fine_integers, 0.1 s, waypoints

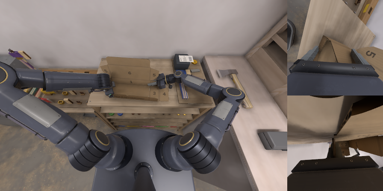R 532 -36 28, 3 91 -42, -100 3 0, 3. L 449 243 84, 43 18 -88, 83 30 47, 110. Base. Head 1 60. Camera 40 1 693, 50 1 -86, 2 -100 0
53170,-3623,2754,-14919,15447,9565,322,44928,24256,8447,16136,23134,5862,11000,0,0,0,160,10431

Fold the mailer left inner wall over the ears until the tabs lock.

52975,-3347,2691,-15111,15233,9766,0,45013,22235,8106,16129,23014,5804,10400,-42,-9,1,130,10358
